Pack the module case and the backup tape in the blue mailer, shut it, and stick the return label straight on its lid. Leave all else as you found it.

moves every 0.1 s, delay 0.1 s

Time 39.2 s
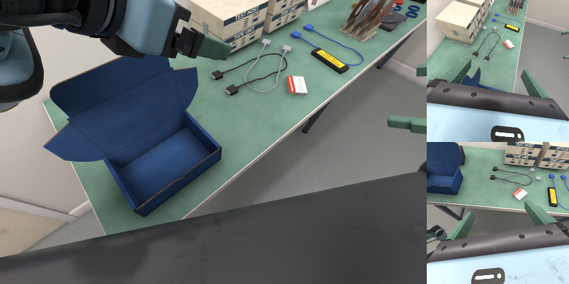C560 R580564310445558560560477577110e633587228 L492542320553558562572507431110e402558281 E489559

hold
E506490
E520468
E534444
E541433
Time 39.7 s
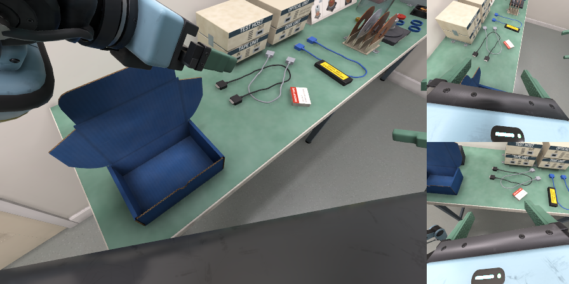C553 R585565303449558564565477573110e633589218 L498544319557558558567507426110e405559286 E493553

E533445
hold
hold
hold
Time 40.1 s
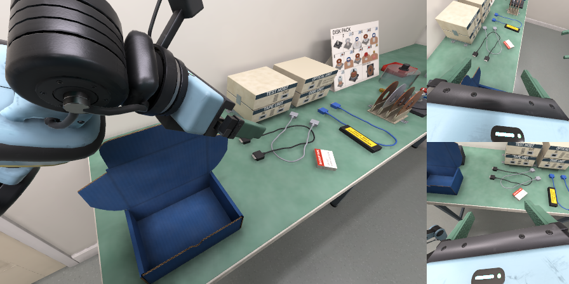C543 R592569291457558569573477565110e630592201 L508547317563558551559507419110e412563295 E499542

hold
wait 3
B499498503
B496494510
B491488520
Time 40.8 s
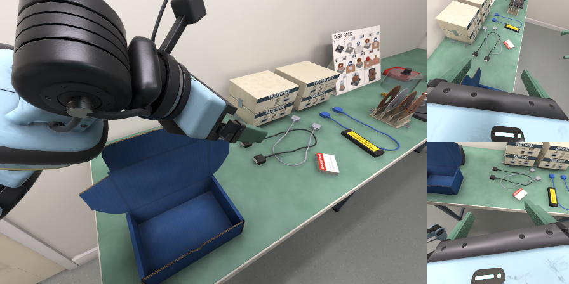C542 R593569291457558569573477565110e631592201 L508548317563558551559507419110e412563294 E499542

B486481529
B483476538
B481471545
B478468551
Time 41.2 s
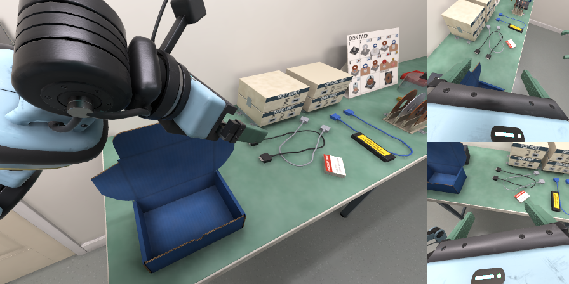C542 R592569291457558569573477565110e632592202 L508548317563558551558507419110e412563292 E499542

B477465555
B476464557
B476463557
B476465556
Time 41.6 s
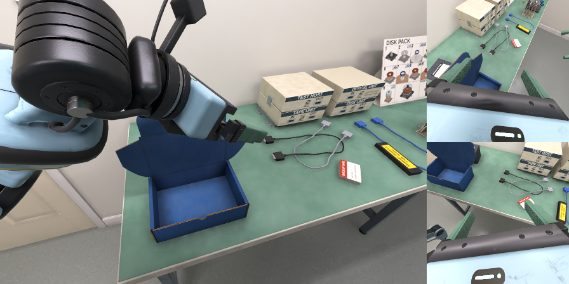C542 R592569291457558569573477565110e632592202 L508548317563558551558507419110e412563292 E499542

B477467553
B480470548
B483473542
B486479534
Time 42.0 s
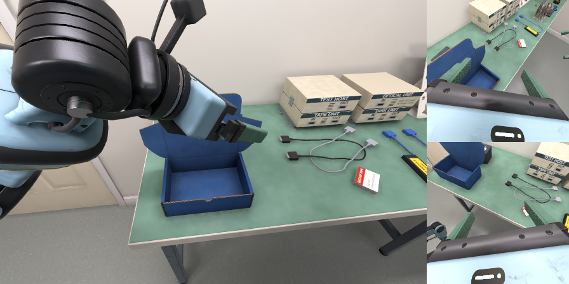C542 R592569291457558569573477565110e630592201 L508547317563558551558507419110e412563295 E499542

B489485524
B493491515
hold
hold
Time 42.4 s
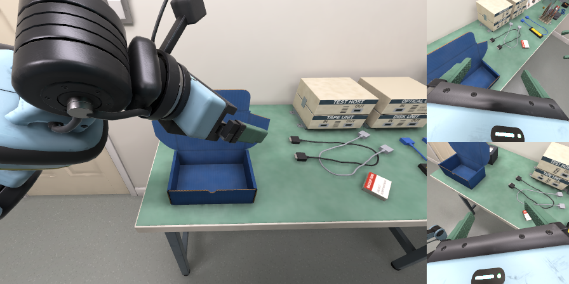C542 R592569291457558569573477565110e630592201 L508548317563558551559507419110e412563295 E499542

hold
hold
hold
hold
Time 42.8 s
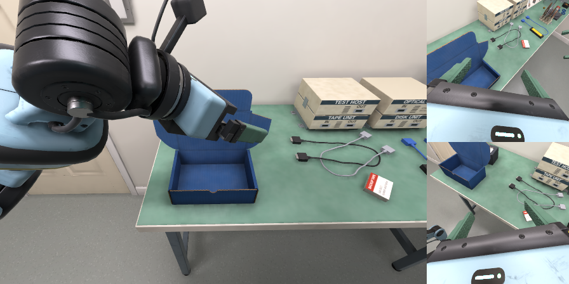C542 R592569291457558569573477565110e630592201 L508548317563558551559507419110e412563295 E499542

hold
R500500501500500501500
R501500502498501505500 L498502500501504498500
R503500505496503511500 L496505501501508495496
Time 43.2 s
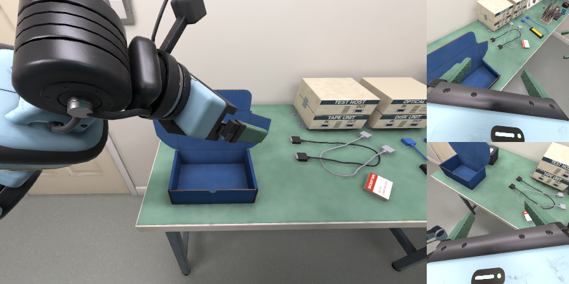C542 R593569291454557569575482564110e630592201 L507548317567556549555507417110e411564294 E499542

R505500510493505522500 L492511502502515491500
R508501515491507531495 L489515503503521487492
R510500517489508535500 L485516502502523483500
R511500517488508537495 L482514501499522479494
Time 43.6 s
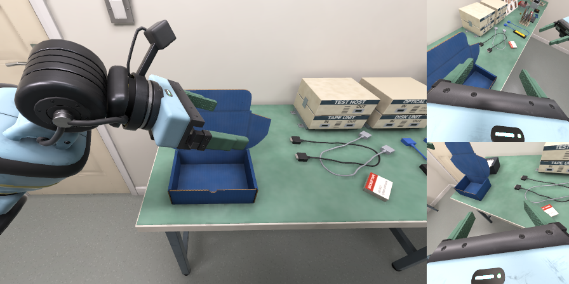C542 R596569298438542567579528555103e629595202 L502554317588538526529499404096e399580284 E499542

R512500516488509538500 L479512500493520475500
R513500516488509538500 L476508499488517472494e498547465
R514500517488509538500 L477502497482516470500
R514499518488508538496 L480497495477515469495
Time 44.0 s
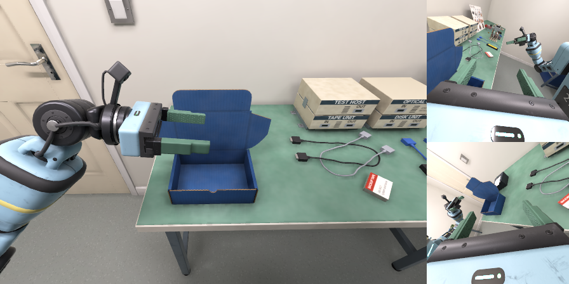C542 R601569304431519570558572538103e625600204 L493557317600505501502477403090e397599269 E499542

R515499518488508538500 L482492495474514470500
R516500518487507538500 L483490498472512471494
R518500519488506538500 L485490505471508472500
R519500520488506538496 L486493513468504473494
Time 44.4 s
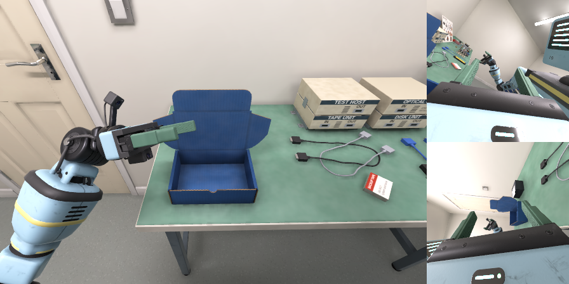C542 R609569312435493575510598518099e621605206 L485553317591460493470446421079e407613260 E499542

R520501521488506538500 L488496520466500476500
R521502523488505539500 L489499525465497479494
R521502524489504539500 L490501528464494481500
R522503524490504539496 L489502530464492482494
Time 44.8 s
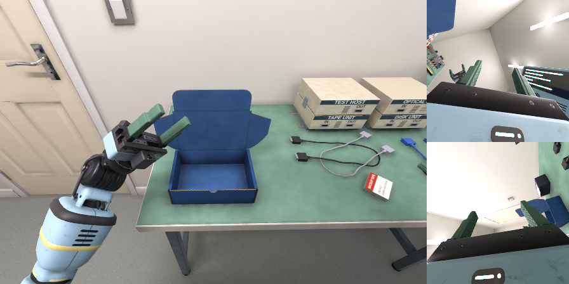C542 R618569322450473583454589501095e619608209 L480552328573436524450426455067e414621250 E499542

R523504523490504539500 L489500527465492482500
R523505523490503539497 L489497523467493483493
R524506524491502540500 L489494518470495486500
R524507523492501540500e497504513 L491492514472497488492
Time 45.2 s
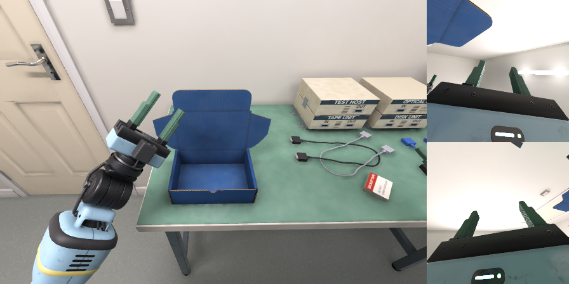C542 R628571333473463589412547493088e617610214 L475551338554442561434426487054e408620247 E499542

R523508522493501540500 L494494512472498493500
R523509521493501540496 L495499512471499499495
R522509519494501540500 L491507514471499506500
R522510517495501540497 L487514516471497511500
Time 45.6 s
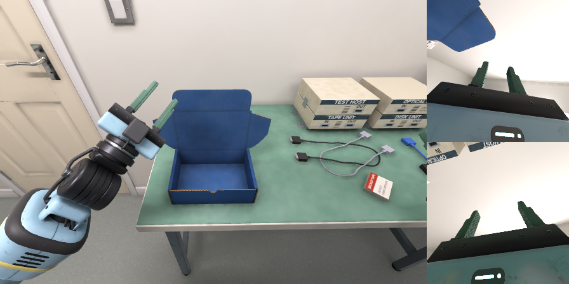C542 R639576343500464593403479492081e617610219 L472552344551477583433428521041e387599260 E499542

R522512516495500541500 L481518516472496514500
R523512514496501541500 L478519514473496516500
R523513512496502540500 L478516512474497516500
R521513510496503537500 L481512510476498514500
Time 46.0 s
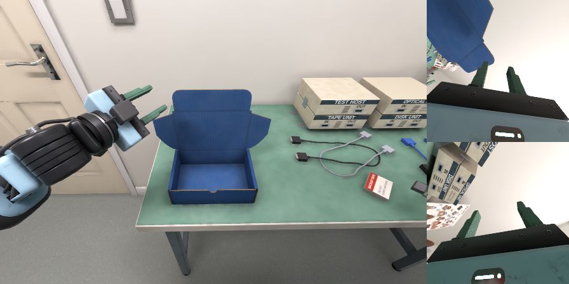C542 R649581349520477595432426497081e619608223 L463559350546522586448428546041e374574266 E499542

R513508505498502523500 L490507505485499508500
R505502501499501508500 L497502501494500503500
R500500500500500501500
hold
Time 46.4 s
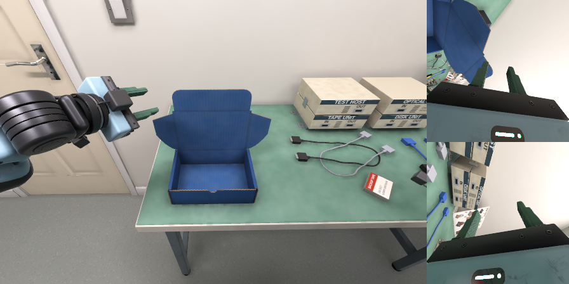C542 R651583350524481595443418498081e620607224 L461560351545532583452430553041e373567268 E499542

hold
R511506502498502517497 L497502505489502506500
R521513503497505534500e507492505 L494504509478504512500
R524516502496507540500e507491506 L494502511473507514500
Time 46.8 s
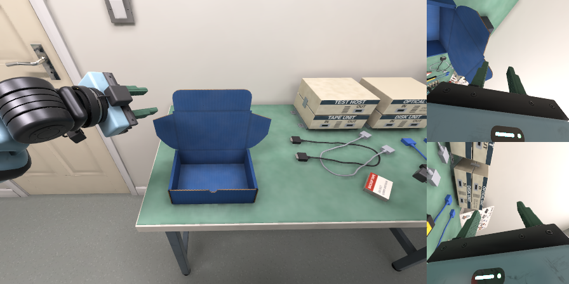C542 R656587351533494594473404503078e621606225 L460561353543553573462438568041e375561272 E499542

R523518499496507540500 L495502510470510513500
R521516495495508537500 L494499508470512511500
R518516492495508535500 L492499506470512509500
R516514489495508535500e507492504 L489499504471512507500
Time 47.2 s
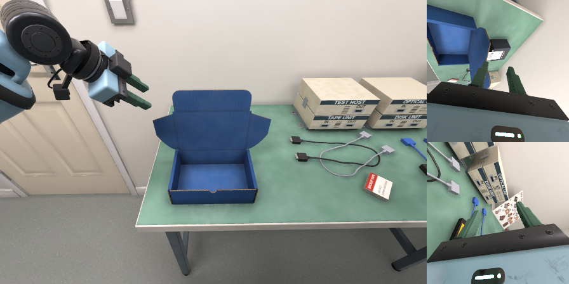C542 R664593349539518590522403509078e623603228 L457561357542582539482465592041e386549283 E499542

R514515487494509537500e508491504 L486500502472512506500
R511514483493510538500e506492505 L486500500478509504500
R509514480493510538500e505493505 L490500499485506502500
R507512477493511538500e504493505 L494500499491503501500
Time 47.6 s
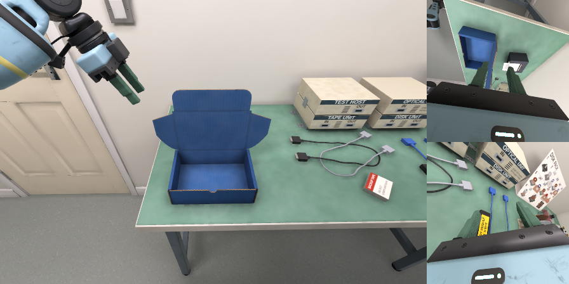C542 R669600340531551580577437510078e626600230 L452561357540592502498498600041e399542291 E499542

R506512474493512539500e504494505
R506512473494513537500e503495505
R506512474494514535500e503496504
R505509478495512528500
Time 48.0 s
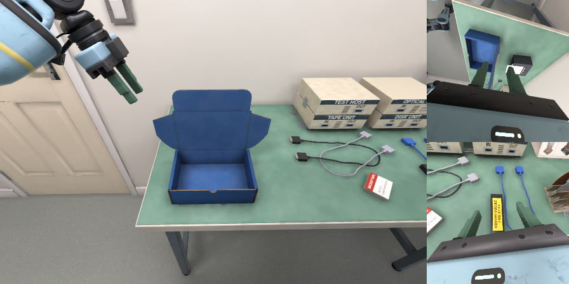C542 R672604330514569571598482498078e627598232 L452561357539592501498500600041e401541292 E499542

R504506485496509519500
R502503492498505510500
hold
hold
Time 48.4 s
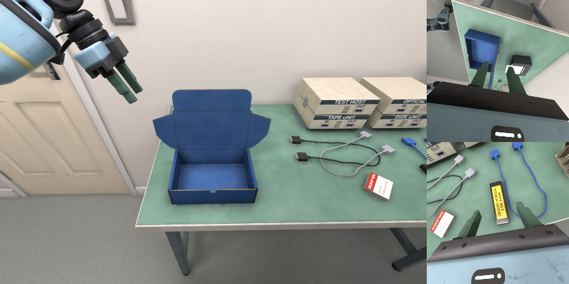C542 R673606326507573568599501490078e628597232 L452561357539592501498500600041e401541291 E499542

R500501501
R501505503
R501511506
R500520511500501500500
R500526515500502500500
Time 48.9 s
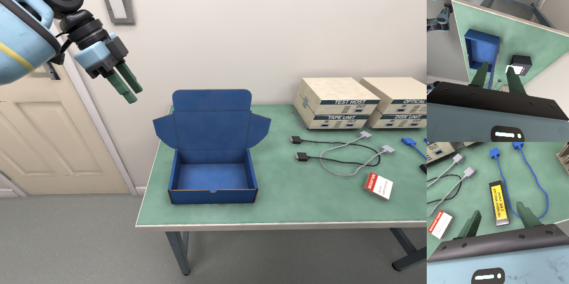C542 R673610329507573568599500489078e627598234 L452561357539592501498500600041e401541292 E499542

R501527515
R501523514
R502518512
R501515511
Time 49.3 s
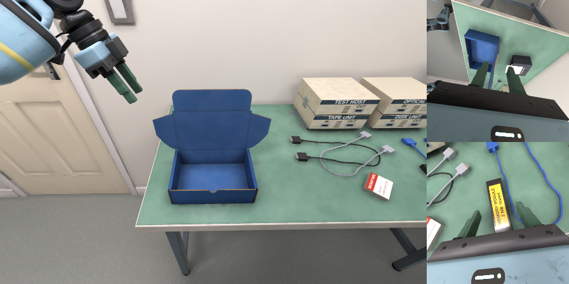C542 R673620334508573568599500488078e624599238 L452561357539592501498500600041e401541291 E499542

R501512508
R501508506500501500500
hold
hold
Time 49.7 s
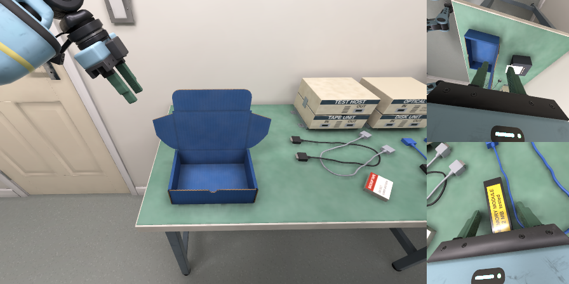C542 R674624338508573568599500488078e623600241 L452561357539592501498500600041e401541291 E499542

hold
R500500500500500500460
R500500500500500500460
R500500500500500500466
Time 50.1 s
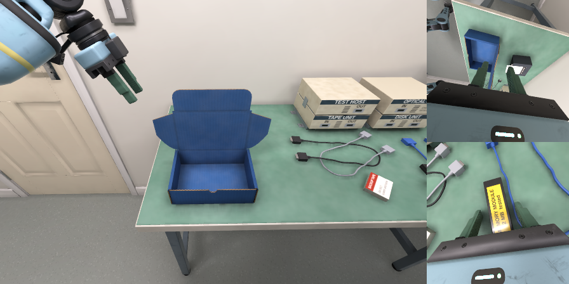C542 R674624338508573568599500487049e623600241 L452561357539592501498500600041e401541291 E499542

hold
hold
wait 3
R500495499
R499488498
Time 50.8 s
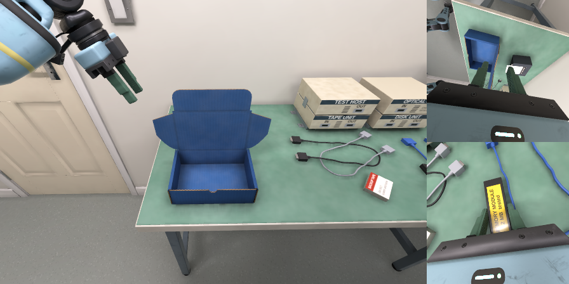C542 R673624338508573568599500487041e623599241 L452561357539592501498500600041e401541291 E499542

R497476496500498499500 L499500500
R492468493501496498500
R481463490503490496500
R469462488504483494500e505500481
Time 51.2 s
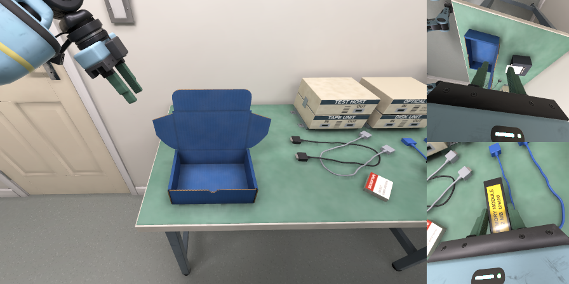C542 R671613335507572569600498492041e625599237 L451561357539592501498500600041e400541291 E499542

R461461486505479492500e504501479
R456462485506477491500e502502481
R454463485506475490500
R454464484506475489500
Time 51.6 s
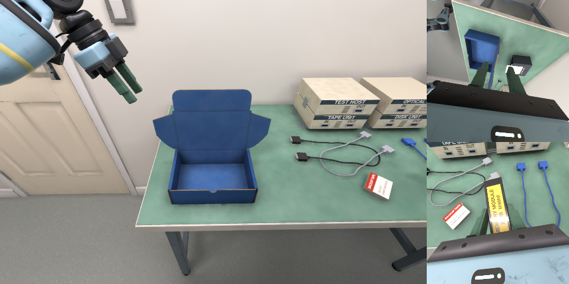C542 R654597329494566575596485522041e627599229 L451561357539592501498500600041e401541291 E499542

R453466483506475488500
R452469484505475487500
R450472484504476487500
R449475485503476487500
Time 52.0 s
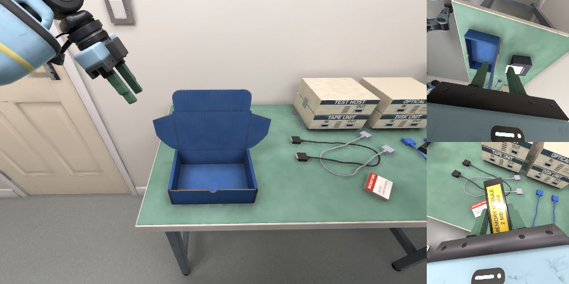C542 R631581321477563574574462555041e628598226 L451561357539592501498500600041e400541291 E499542

R447479487501477487500
R444483489500479487500
R442488492498481489500
R442492494495483490500
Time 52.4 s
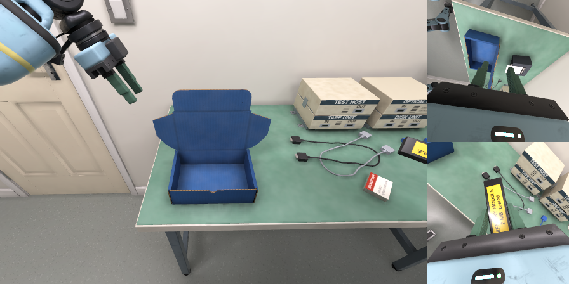C542 R610574316469568567549451572041e632592228 L451561357539592501498500600041e400541291 E499542

R443497497494485492500
R444501500493487494500
R449503503493489496500e508468526
R454505504493492497500e500480533
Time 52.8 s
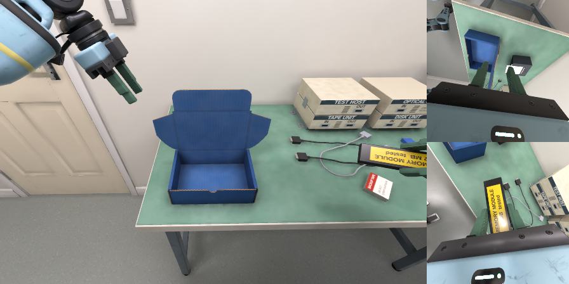C542 R583574315464579551524456586041e638578237 L451561357539592501498500600041e401541292 E499542

R454507505492493498500e486499545
R449509508491493499500e475510554
R444510510491493500500e466512557
R444512511491493500500e462511553
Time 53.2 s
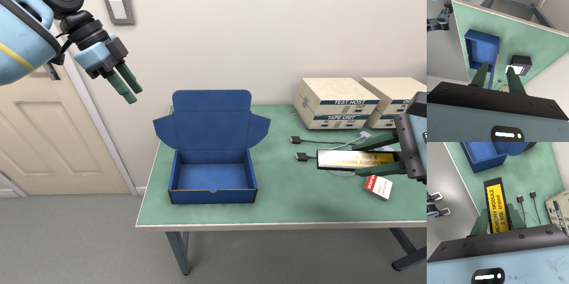C542 R565577317462584538515465593041e628579259 L451561357539592501498500600041e400541291 E499542

R445513512491494500500e463505546
R446514513491495501500e462504540
R446515514491495502500e460506535
R446516515491496503500
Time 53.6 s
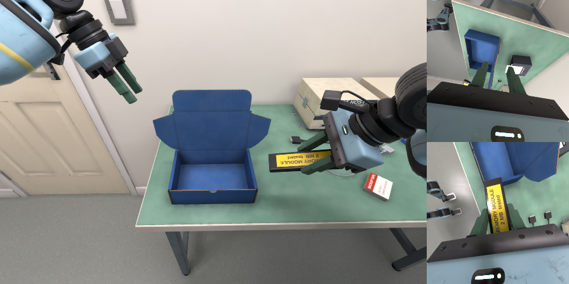C542 R538584323458589520506481598041e610582277 L451561357539592501498500600041e400541291 E499542

R447515515492496503500
R447516516493496504500
R448516517493497504500
R450515517493498504500
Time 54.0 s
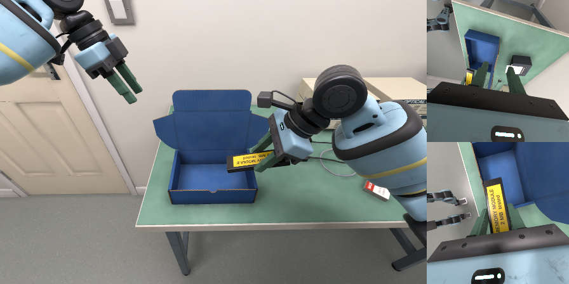C542 R514591330453588506500493600041e591585287 L451561357539592501498500600041e400541291 E499542

R458513515495498503500
R470510510497498503500
R483505506498499502500
R493502503
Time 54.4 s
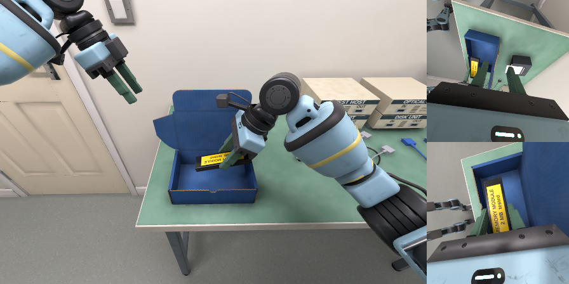C542 R500595334450587499498500600041e579585291 L451561357539592501498500600041e401541291 E499542

hold
hold
R498503502500500498500
R495507504500500495500
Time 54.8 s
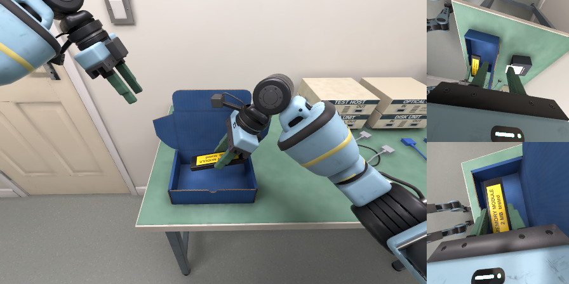C542 R499596335452588499498500600041e578584292 L451561357539592501498500600041e400541291 E499542

R490514506500499492500
R488521507500499490500
R489527505500500493500
R494531502501500497500
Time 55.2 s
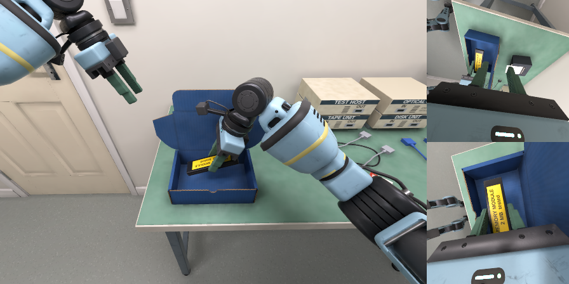C542 R495604337462592498497500600041e571583293 L451561357539592501498500600041e401541291 E499542

R497532500
R498530500e501510495
R498525500
R500519500500500500500
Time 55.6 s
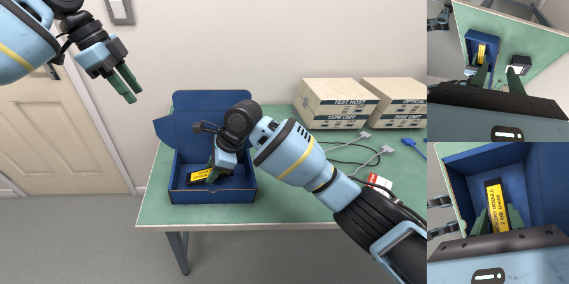C542 R493618337462592499497500600042e571588291 L451561357539592501498500600041e401541291 E499542

R501515500
R500514500
R500511500
R500508500500500499513
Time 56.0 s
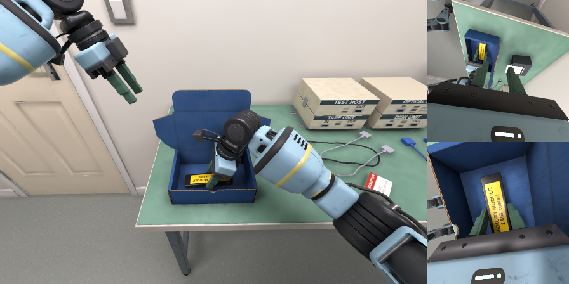C542 R493622337462592499497500600042e571591289 L451561357539592501498500600041e400541291 E499542

hold
hold
hold
hold
hold
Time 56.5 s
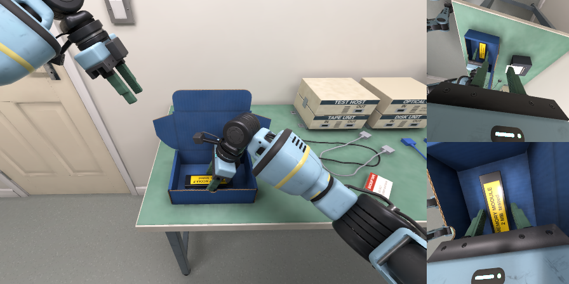C542 R493623337462593499497500600055e571591289 L451561357539592501498500600041e400541291 E499542

R500494500
R501486500
R501474500
R503465499
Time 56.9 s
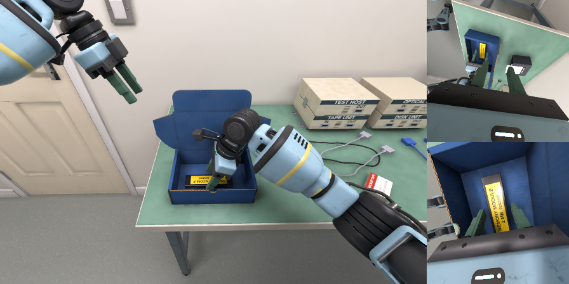C542 R494618337462593499497500600055e571589291 L451561357539592501498500600041e400541291 E499542

R504456496
R508455493500501500500e507481508
R519464492500503501500
R532477493501505501500
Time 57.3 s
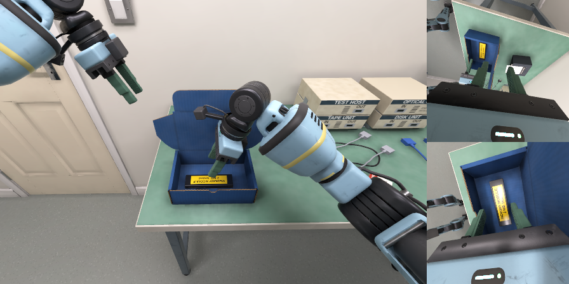C542 R498600335462593500499499600055e575582293 L451561357539592501498500600041e401541292 E499542

R545492495501507502500
R553501496502508503505
R556504497502509503500
R556504497502510503511
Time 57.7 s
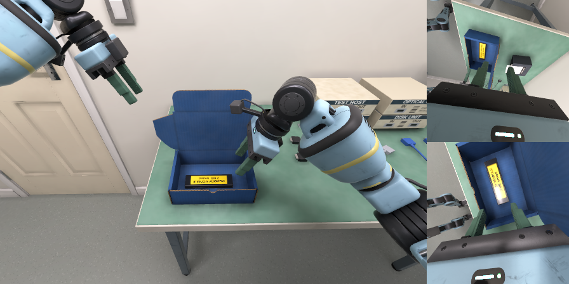C542 R520598333459591508511496599055e593586285 L451561357539592501498500600041e400541291 E499542

R556505497502510503500
R557505496502509504519e546502467
R557504496502509504500
R557504497501509504507
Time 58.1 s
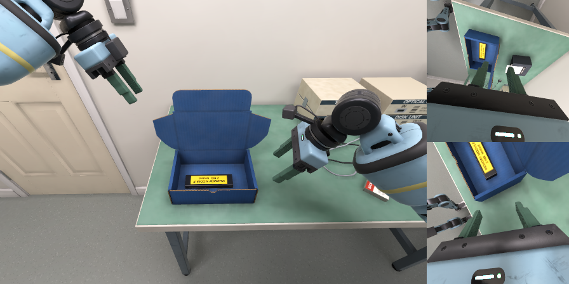C542 R548600331456588518527494596080e613588271 L451561357539592501498500600041e400541291 E499542

R557504497501509504500
R556504497502509504508
R556504496502509504500
R557504496502509504507
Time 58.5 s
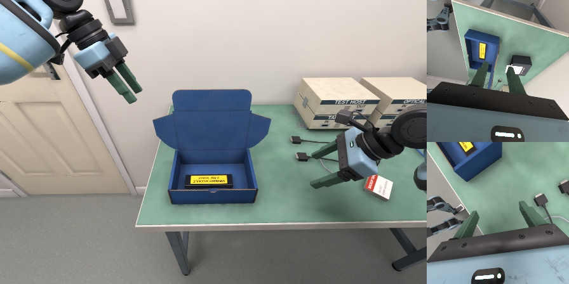C542 R569602330453585525539494592089e628585254 L451561357539592501498500600041e400541291 E499542

R557504497502509504500
R557504497501508505508
R556504497501508505500
R556504497502509505505
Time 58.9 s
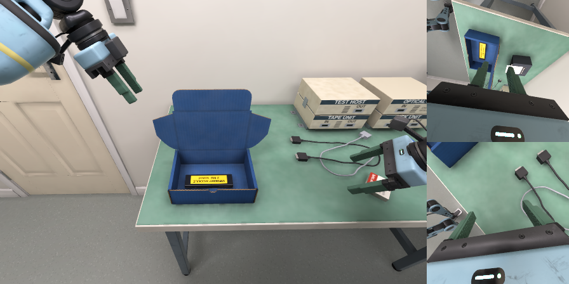C542 R597603329451580534553496585109e637579238 L451561357539592501498500600041e400541291 E499542

R556504496502509505500
R556504496501508505500
R554504497501508505500
R550504497501507505500
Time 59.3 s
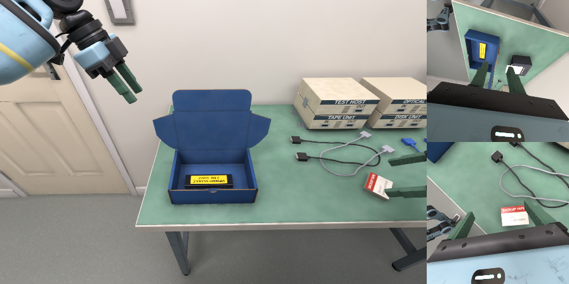C542 R619605328449575542562498578109e640575229 L451561357539592501498500600041e400541291 E499542

R537503497501505503500
R523502499500504502500
R511501500 L500500500
hold
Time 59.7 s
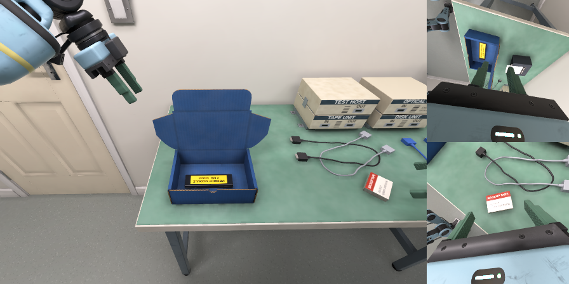C542 R630606327449573545566500575109e640576229 L451561357539592501498500600041e401541291 E499542

hold
hold
R497505502
R495511505
R492519509500501500500
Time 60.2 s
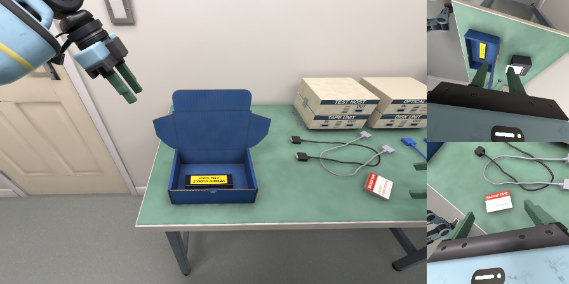C542 R629609329449573545567500575109e639577229 L451561357539592501498500600041e401541291 E499542

R489524512
R488525511
R490521510
R492518509500501500500
